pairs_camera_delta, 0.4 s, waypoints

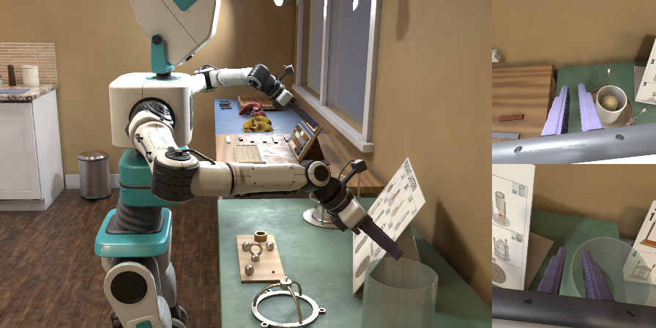R 330 191 1187, 73 64 23, 7 27 -96, 28. L 235 -142 1855, 75 60 29, 15 28 -95, 16. Base. Camera 682, 1 -96 -27

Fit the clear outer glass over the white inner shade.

R: position x=+1 y=+34 z=+10 rotation rx=-0.1 ry=+0.0 rz=+0.0 | L: position x=+0 y=+0 z=+0 | base forward=+0 left=+0 turn_left=+0.0
